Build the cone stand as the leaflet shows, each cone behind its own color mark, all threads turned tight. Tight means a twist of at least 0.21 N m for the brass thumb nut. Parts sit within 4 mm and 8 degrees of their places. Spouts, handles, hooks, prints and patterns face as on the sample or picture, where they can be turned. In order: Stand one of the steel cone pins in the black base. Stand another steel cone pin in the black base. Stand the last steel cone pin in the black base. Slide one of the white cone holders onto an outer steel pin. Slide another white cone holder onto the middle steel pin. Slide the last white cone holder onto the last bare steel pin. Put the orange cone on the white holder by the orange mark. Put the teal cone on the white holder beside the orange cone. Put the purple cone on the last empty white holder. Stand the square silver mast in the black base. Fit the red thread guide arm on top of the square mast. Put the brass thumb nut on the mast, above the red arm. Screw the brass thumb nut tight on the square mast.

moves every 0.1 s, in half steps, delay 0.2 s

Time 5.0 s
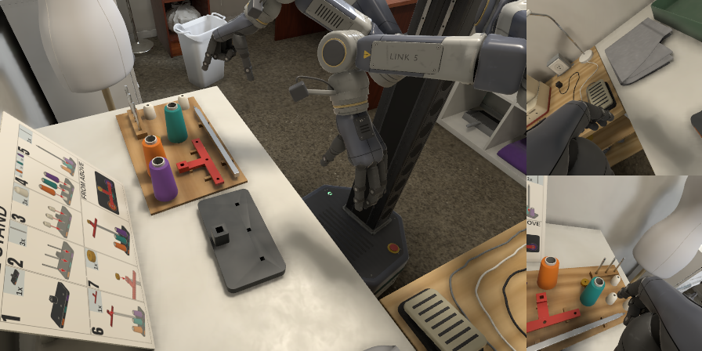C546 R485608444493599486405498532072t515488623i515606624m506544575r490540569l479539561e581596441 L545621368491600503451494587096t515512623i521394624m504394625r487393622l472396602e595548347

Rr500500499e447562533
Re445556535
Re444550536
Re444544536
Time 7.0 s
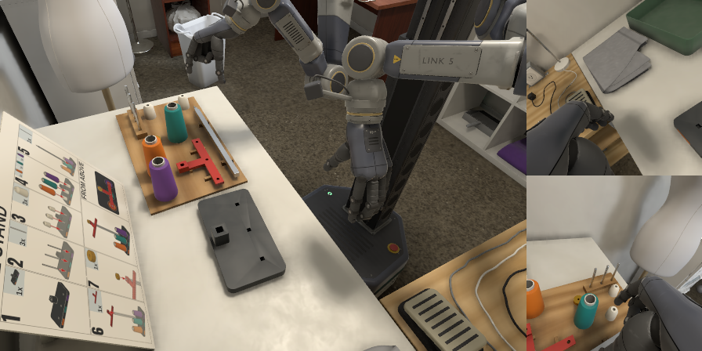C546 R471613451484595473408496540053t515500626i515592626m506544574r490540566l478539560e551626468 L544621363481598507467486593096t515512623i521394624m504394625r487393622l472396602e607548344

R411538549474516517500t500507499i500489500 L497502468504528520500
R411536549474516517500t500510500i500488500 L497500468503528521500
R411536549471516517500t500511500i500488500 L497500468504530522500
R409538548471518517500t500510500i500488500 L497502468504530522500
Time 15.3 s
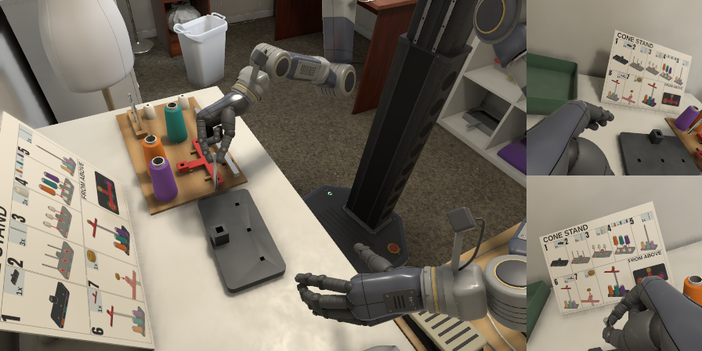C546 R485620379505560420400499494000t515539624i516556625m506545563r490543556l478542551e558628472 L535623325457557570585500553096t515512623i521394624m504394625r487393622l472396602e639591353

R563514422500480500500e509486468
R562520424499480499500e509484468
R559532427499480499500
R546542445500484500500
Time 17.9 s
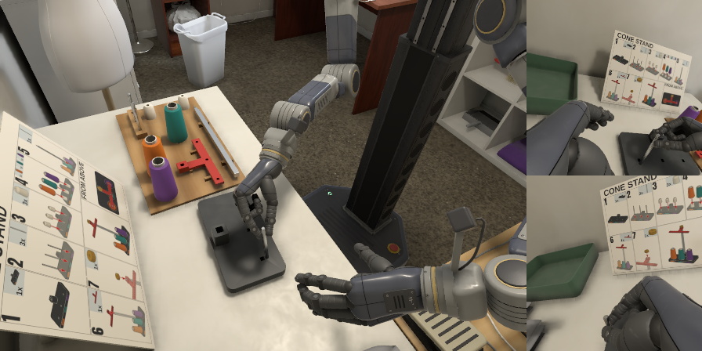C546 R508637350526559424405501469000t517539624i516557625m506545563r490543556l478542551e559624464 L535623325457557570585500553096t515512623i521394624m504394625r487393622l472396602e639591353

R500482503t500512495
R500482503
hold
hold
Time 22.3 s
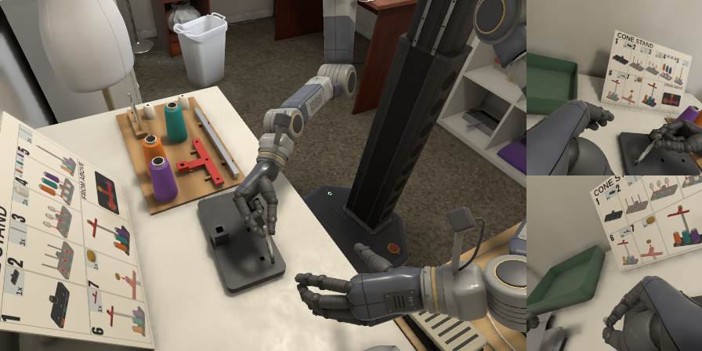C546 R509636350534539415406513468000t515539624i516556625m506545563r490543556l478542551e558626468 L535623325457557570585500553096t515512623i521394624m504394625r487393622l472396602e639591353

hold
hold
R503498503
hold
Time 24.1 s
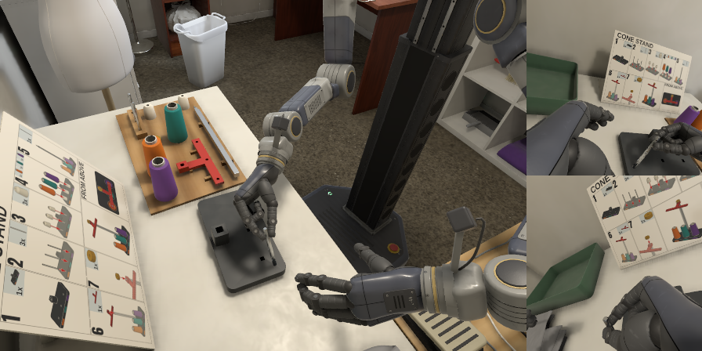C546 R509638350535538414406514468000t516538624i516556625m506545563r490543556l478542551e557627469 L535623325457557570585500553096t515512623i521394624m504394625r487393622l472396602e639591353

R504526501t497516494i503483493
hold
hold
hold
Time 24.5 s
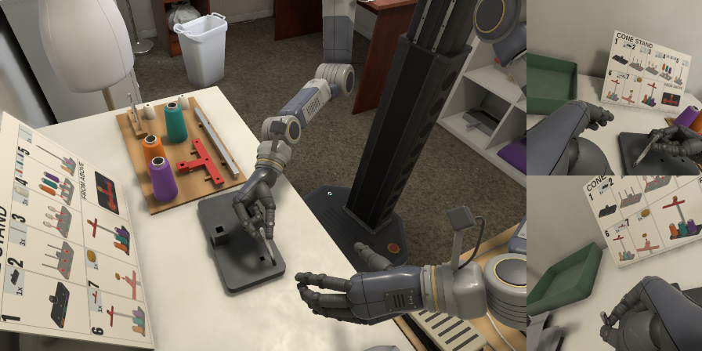C546 R508641350535537414406514468000t519539624i516556625m506545563r490543556l478542551e557627469 L535623325457557570585500553096t515512623i521394624m504394625r487393622l472396602e639591353

R507508501t497508498i501491497
R507504501t501500500i500499500
R506504500501500499500t500499500i500502500
Rt500498500i500503500
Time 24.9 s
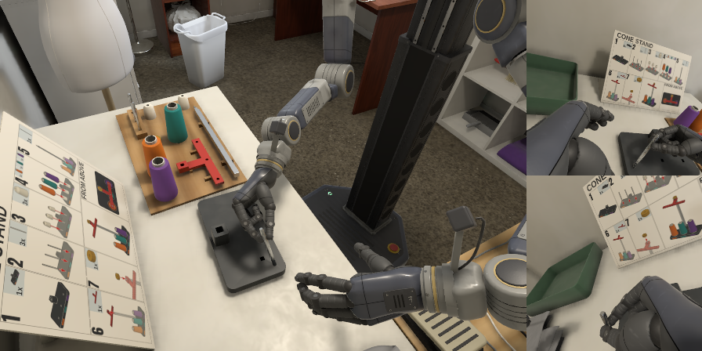C546 R509641350535537414406514468000t519538624i516556625m506545563r490543556l478542551e557627469 L535623325457557570585500553096t515512623i521394624m504394625r487393622l472396602e639591353

Rt499497500i499504500
Rt498494500i499505500m500500502r500499502l500499501
Rt497495500m500501504r500496503l500500503
Rt497497500m500500505r500499505l500499504
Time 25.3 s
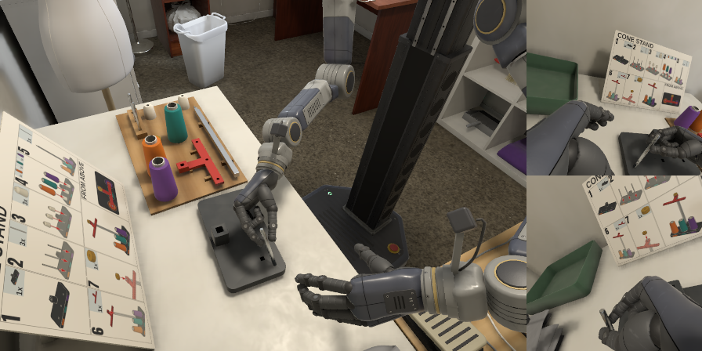C546 R509642349535537414406515468003t520535625i516560625m506545563r490543556l478542551e557627469 L535623325457557570585500553096t515512623i521394624m504394625r487393622l472396602e639591353

R500498503t497498500m500498507r500499503
Rt498499500r500501505l501498505
Rm500499504l501498503
Rr500501503l501499503
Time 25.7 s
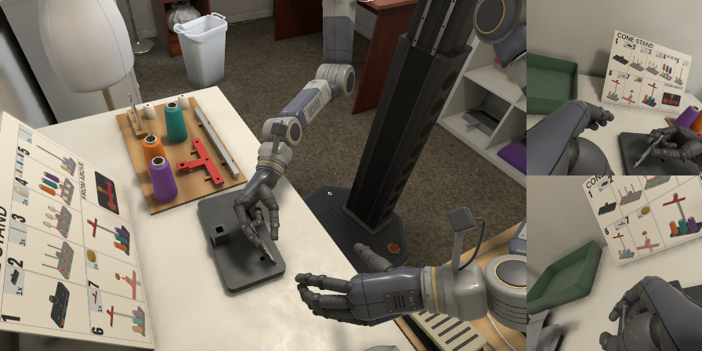C546 R509642350535537414406515468008t516531625i515563625m507544570r490541561l478540555e557627469 L535623325457557570585500553096t515512623i521394624m504394625r487393622l472396602e639591353

Rm500500502r500500502
R499498504
R489494512r500499501l500500501
R481488518r500499501
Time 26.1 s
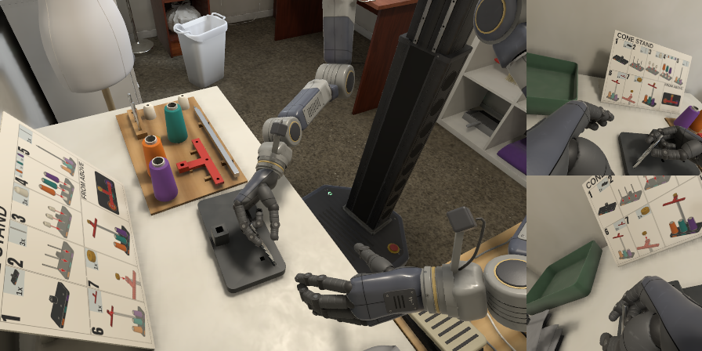C546 R509641350535537414406515468008t515530625i515563625m507543573r490541565l479539559e557627469 L535623325457557570585500553096t515512623i521394624m504394625r487393622l472396602e639591353

R476486521
R478488518
R488492513
R498498506
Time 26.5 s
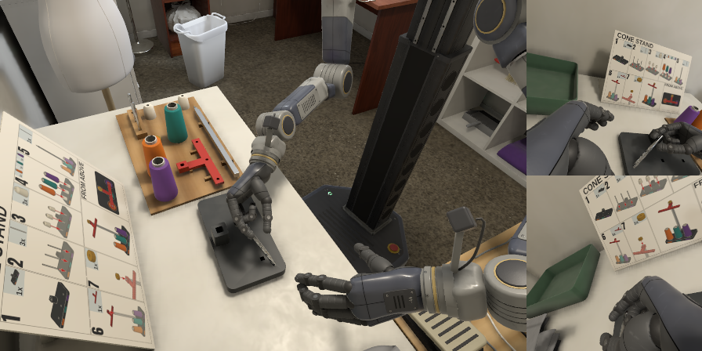C546 R505639353535537414406515469008t515530625i515563625m507543574r490540566l478539560e556627470 L535623325457557570585500553096t515512623i521394624m504394625r487393622l472396602e639591353

hold
Rt500506500i501495500
hold
Rt500505500i501495500
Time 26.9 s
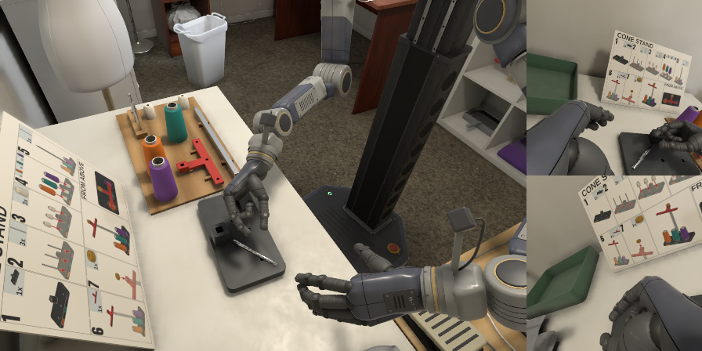C546 R504639354535537414406515468008t515531625i515563625m507543574r490540566l478539560e555627471 L535623325457557570585500553096t515512623i521394624m504394625r487393622l472396602e639591353

Rt499505500i500495500
Rt499505500i500495500
Rt500505500i500495500
R501498501501500501500t500502500
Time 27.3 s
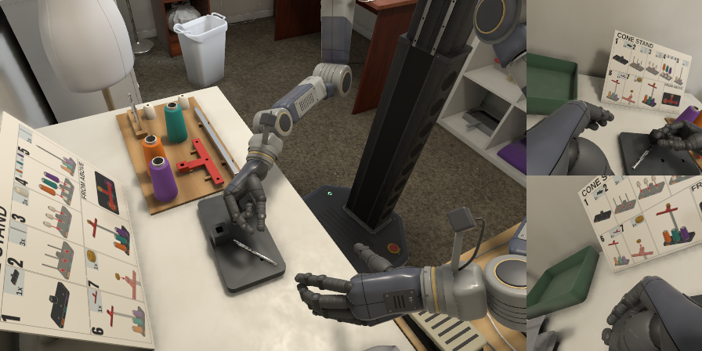C546 R504639354535537414406515468000t515538625i516556626m507543574r490540566l478539560e555627471 L535623325457557570585500553096t515512623i521394624m504394625r487393622l472396602e639591353

R505496497505498507500t501508497i501492497r500500499l501500499
R511496494508500512500t502517493i503484493m500500497r500500497l501500497
R515496492511500515500t502516494i503485494
R514494491512500516500t501506498i501494498m500500497r500500497l501500497
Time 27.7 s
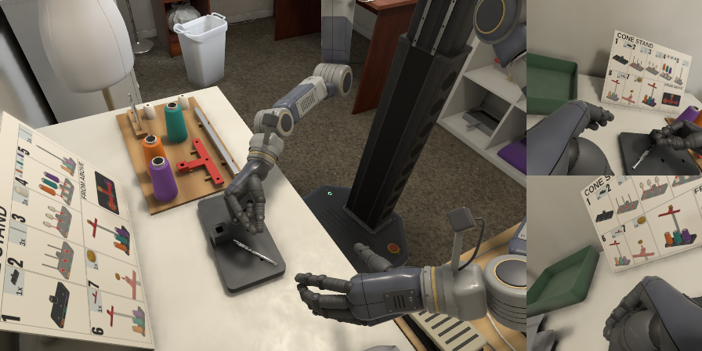C546 R505639353534541415406512468000t515542624i517552625m507543574r490540565l479539559e555627470 L535623325457557570585500553096t515512623i521394624m504394625r487393622l472396602e639591353

R512494492511500515500t501503499i500497499m500500497r500500497l501500497
R511498494511500512500m500500497r500500497l500500498
R505506497t500503499r500501498l500501499
R501514501m500501499
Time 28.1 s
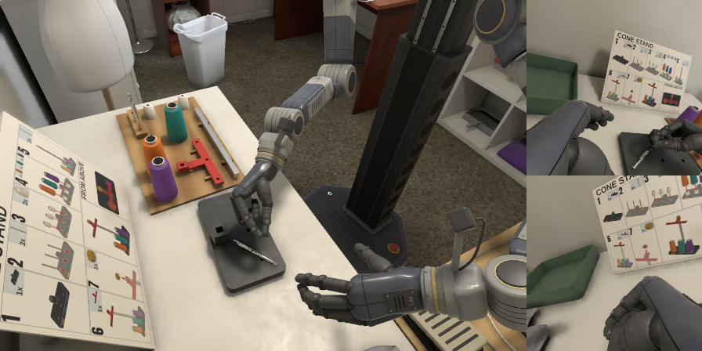C546 R507639351529552419405505469000t515542624i517553626m507543569r490540561l479539555e557626467 L535623325457557570585500553096t515512623i521394624m504394625r487393622l472396602e639591353

R500520503i501497499l500501500
R500520503
R500510503
hold
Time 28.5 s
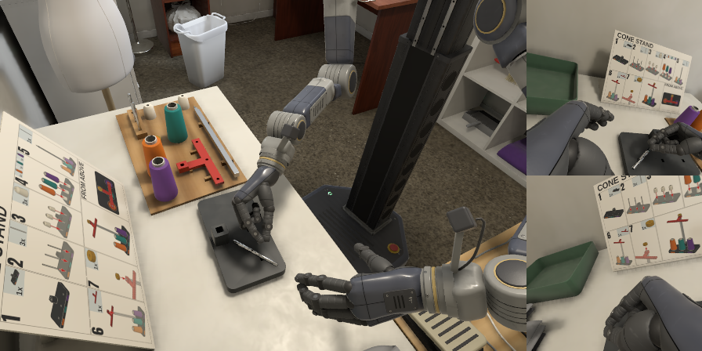C546 R508642350528553420405504469000t515541624i517553626m507544568r490541560l479540554e558626467 L535623325457557570585500553096t515512623i521394624m504394625r487393622l472396602e639591353

Ri500497499
Rr500500501
Rt500503498
Rt501498499i500501500m500499502r500500502l500500502
Rt500492500i499508500m500499505r499500503l500499504
Rt500488500i498511500m500500506r499501504l500499504
Rr500500502
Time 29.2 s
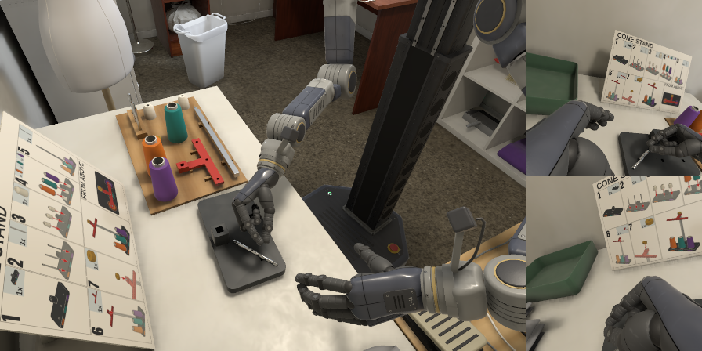C546 R508643350528553420405504469000t515541624i517553626m507544568r490541561l479540555e558626467 L535623325457557570585500553096t515512623i521394624m504394625r487393622l472396602e639591353

Rt500495500i499505500r500500502
R501496501501500501500t500495500i499506500l501500501
R505488497510500506500t501489500i500512500r500499501
R508478491520500510500
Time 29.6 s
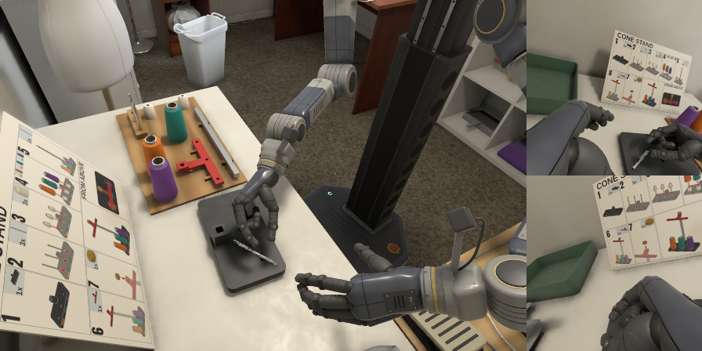C546 R508643350528553420405504469009t515530624i515564625m507544574r490541565l478539559e558626467 L535623325457557570585500553096t515512623i521394624m504394625r487393622l472396602e639591353

R510468485529500510500
R510464482533500511500t500498501
R512464481536500513500
R512466484535498515500
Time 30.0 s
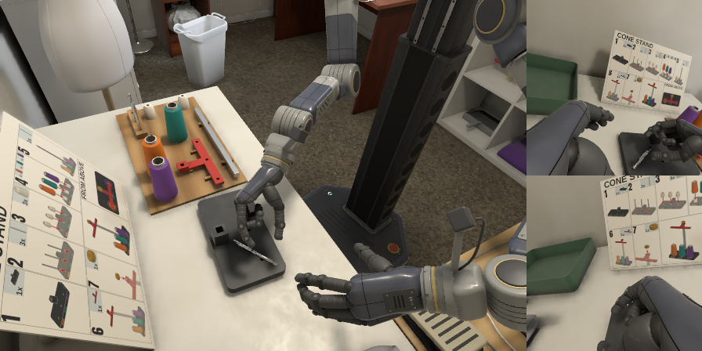C546 R509641349525563426405502469024t515520624i515574625m507544574r490540566l479539560e559622461 L535623325457557570585500553096t515512623i521394624m504394625r487393622l472396602e639591353

R512474484535498515500i500499500
R512488484533500513500
R508514488525500508500
R504534496513500503500
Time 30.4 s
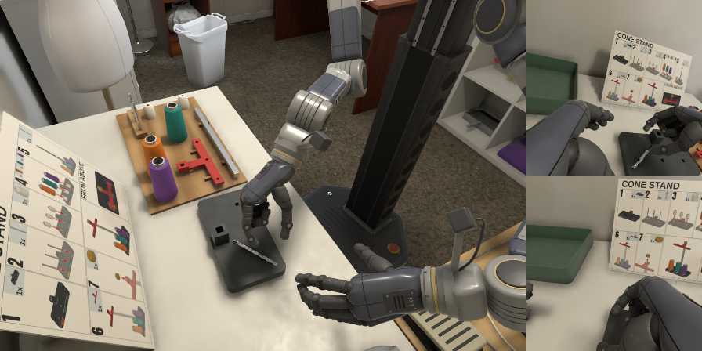C546 R511634345517584449405501469026t515519625i515575625m507544574r490540566l479539560e559613449 L535623325457557570585500553096t515512623i521394624m504394625r487393622l472396602e639591353

R501526501506500502500
hold
hold
hold
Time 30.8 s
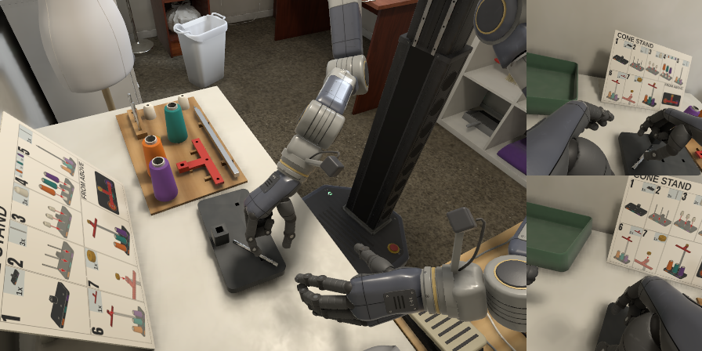C546 R512639343513591460405500469025t515519625i515575625m507544574r490540566l479539560e558609445 L535623325457557570585500553096t515512623i521394624m504394625r487393622l472396602e639591353

hold
R500500503
R500506503
R500512503497500500500
R501514501
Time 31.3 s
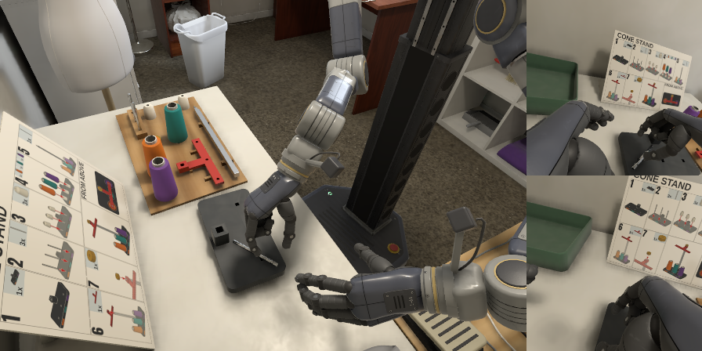C546 R512639343513591460405500469025t515519625i515575625m507544574r490540566l479539560e558609445 L535623325457557570585500553096t515512623i521394624m504394625r487393622l472396602e639591353

R501514501
R500514503
R499514504
R500514503
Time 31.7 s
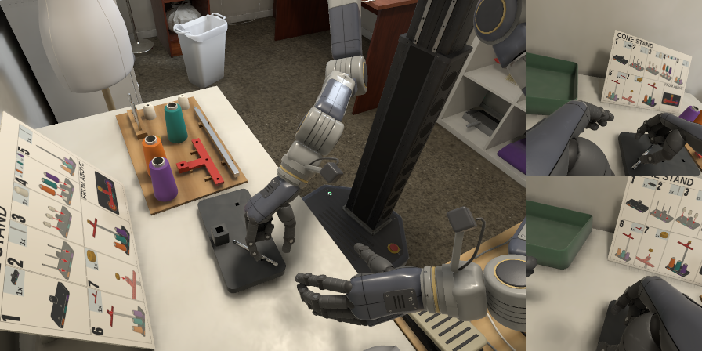C546 R512642343513590459405500469025t515519625i515575625m507544574r490540566l479539560e558610446 L535623325457557570585500553096t515512623i521394624m504394625r487393622l472396602e639591353

R500512503
R500494503
R500476503
R500464503
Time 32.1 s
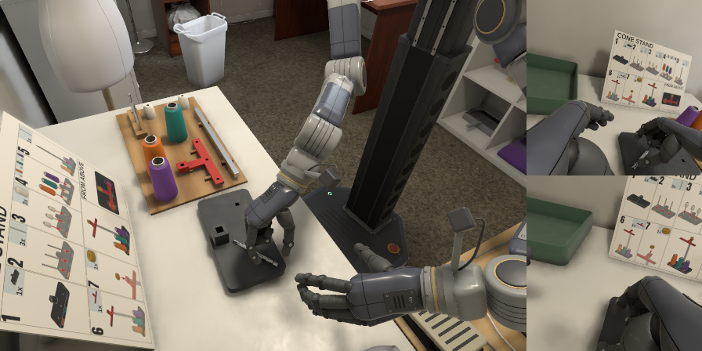C546 R512645343513590459405500469025t515519625i515575625m507544574r490540566l479539560e558610446 L535623325457557570585500553096t515512623i521394624m504394625r487393622l472396602e639591353

R500466506499500499500t500505500i500496500e508490491
R498474511493500496500t500506500i500495500
R494482522486500495500i500495500
R488482532477500493500t500505500i500495500
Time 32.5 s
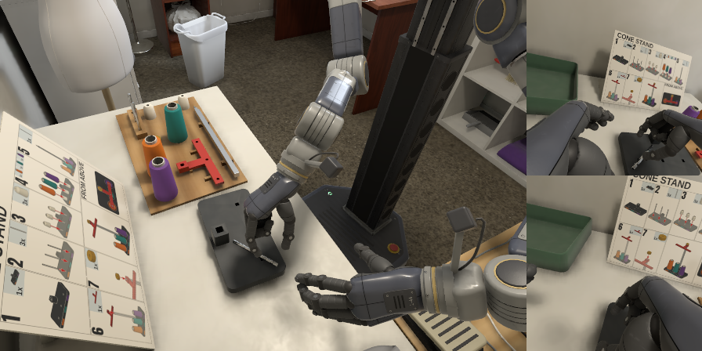C546 R512639343514590458405500469022t515522625i515572625m507544574r490540566l479539560e559609445 L535623325457557570585500553096t515512623i521394624m504394625r487393622l472396602e639591353

R484476536471500490500t500504500i500495500
R484476539468500491500t500506499i500494499l500500499
R484476539468500491500t500502500i500498500l500499500
R484480539470500489500t500507498i501493498m500500499r500500499l500500499
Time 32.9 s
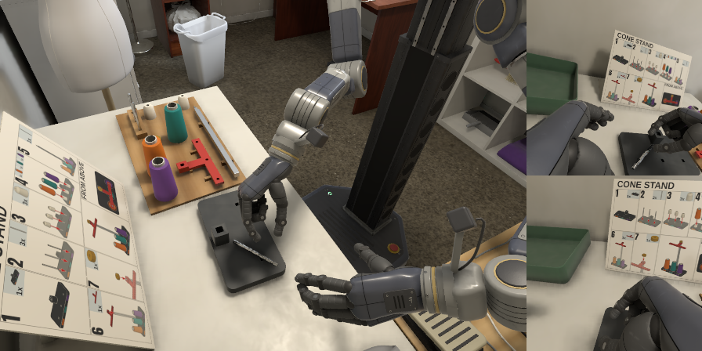C546 R509634349518580443405500469013t515528625i515566626m507544574r490540566l479539560e560616452 L535623325457557570585500553096t515512623i521394624m504394625r487393622l472396602e639591353

R484486536470500489500t500499500i500501500m499500500r500500501l500500501
R486508531473500492500r500500501
R491526522478500494500m500500501
R499534501488500495500
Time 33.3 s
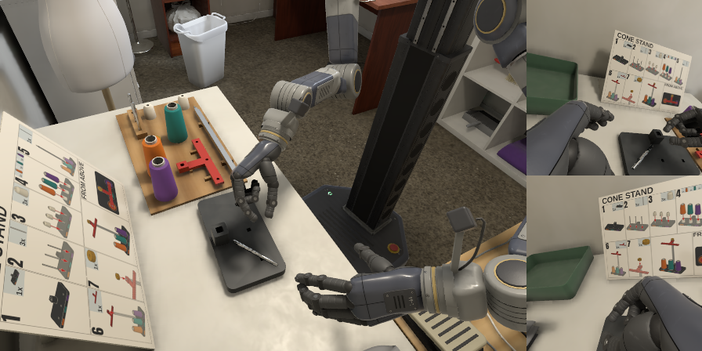C546 R506630356524563426405500470007t515531624i516563625m506544574r490540566l479539560e560624463 L535623325457557570585500553096t515512623i521394624m504394625r487393622l472396602e639591353

R506530484l500500499
R509518484
hold
hold
